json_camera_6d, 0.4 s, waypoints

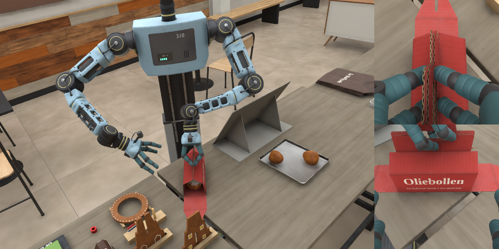R -137 145 1238, 85 45 29, -2 56 -83, 112, tips 18 -66 131, 19 66 131, -19 66 131, -19 -66 131. L 24 164 1233, 7 100 6, -99 6 8, 0, tips 19 4 127, 19 -11 128, -19 -8 127, -19 8 127. Base. Camera 939, -10 -83 -55
{"right": {"position": [-0.137, 0.145, 1.238], "rotation": [0.533, -0.697, -0.480, -0.016, 0.559, -0.829], "gripper": 0.112, "thumb": [0.018, -0.066, 0.131], "index": [0.019, 0.066, 0.131], "middle": [-0.019, 0.066, 0.131], "ring": [-0.019, -0.066, 0.131]}, "left": {"position": [0.024, 0.164, 1.233], "rotation": [-0.074, 0.060, -0.995, -0.995, 0.065, 0.078], "gripper": 0.000, "thumb": [0.019, 0.004, 0.127], "index": [0.019, -0.011, 0.128], "middle": [-0.019, -0.008, 0.127], "ring": [-0.019, 0.008, 0.127]}, "base": [0.000, 0.000, 0.000]}

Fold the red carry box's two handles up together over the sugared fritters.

{"right": {"position": [-0.137, 0.145, 1.238], "rotation": [0.534, -0.696, -0.480, -0.016, 0.559, -0.829], "gripper": 0.112, "thumb": [0.019, -0.066, 0.131], "index": [0.019, 0.066, 0.131], "middle": [-0.019, 0.066, 0.131], "ring": [-0.019, -0.067, 0.132]}, "left": {"position": [0.027, 0.182, 1.245], "rotation": [-0.074, 0.062, -0.995, -0.995, 0.066, 0.078], "gripper": 0.000, "thumb": [0.019, -0.002, 0.125], "index": [0.019, 0.000, 0.124], "middle": [-0.019, -0.004, 0.125], "ring": [-0.019, 0.003, 0.125]}, "base": [0.000, 0.000, 0.000]}
